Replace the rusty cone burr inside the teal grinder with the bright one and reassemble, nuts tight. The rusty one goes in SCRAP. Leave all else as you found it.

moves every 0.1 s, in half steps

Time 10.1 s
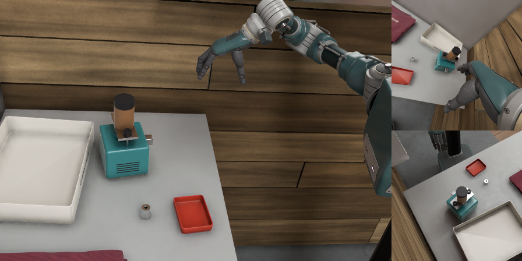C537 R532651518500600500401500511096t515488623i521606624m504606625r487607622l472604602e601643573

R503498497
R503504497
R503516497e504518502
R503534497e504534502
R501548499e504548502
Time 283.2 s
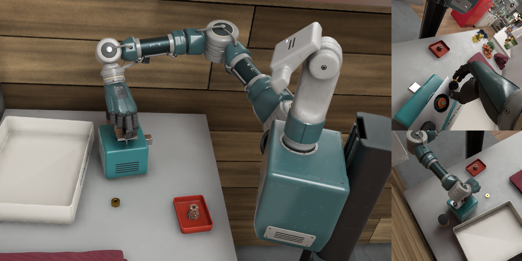C537 R469695508499600500556501417031t515524624i524570626m506570625r490541561l479540557e533640546

R504498499500382500500l501499504e422490444
R504500499500382500500r500500502l500500502
R503500500501382501500r500500502l500500501e450474451
R503500500501384501500r500500502e466462455
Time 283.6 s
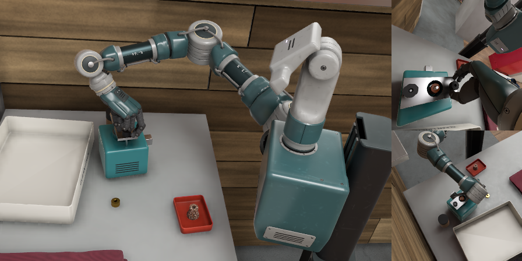C537 R470695508499600499599501483030t515524624i524569625m507570625r490541564l479539559e520637537

R503498500501384501500r500500502e478452460
R503500500501382501500e491454470
R503498500501382501500r500499501
R503498500500382500500e514472500
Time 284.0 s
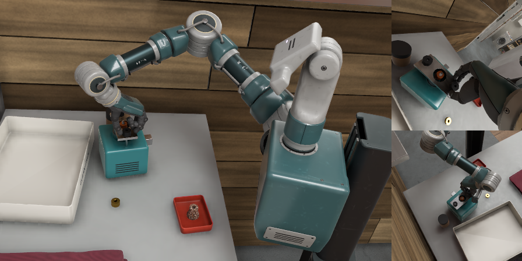C537 R470695508499600500580500560030t515524624i524569625m507570625r490540566l479539559e518628531

R503500500499384501500
R501500499499384501500
R501500499499384501500e547492535
R500498497499382501500
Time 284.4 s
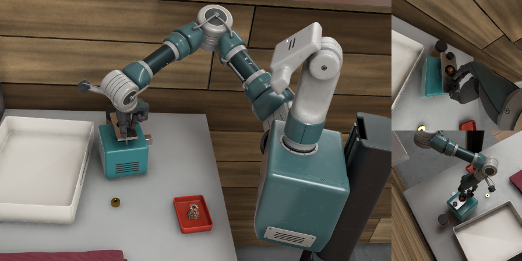C537 R469695509500600499512501599030t515524624i524569625m507570625r490540566l479539559e525625535

R500498497499384501500
R500498497500384503500
R500500497500384503500t500502500i500498500m500499500
R500498497500382503500t500505500i500495500m500495500
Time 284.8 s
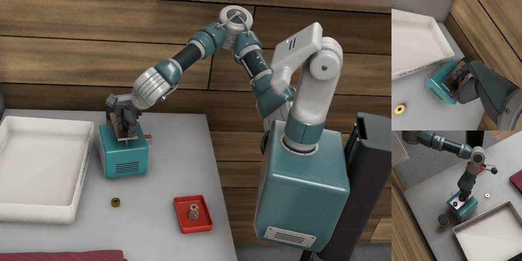C537 R469695509500600500437500578028t515525624i524568625m507569625r490540566l479539559e540628546

R499498499499384501500t500505500i500495500
R497498497497388503500t500505500i500495500m500495500e595552545
R496498496497394503500t500499500i500495500m500495500
R496498498498418504500i500497500m500495500
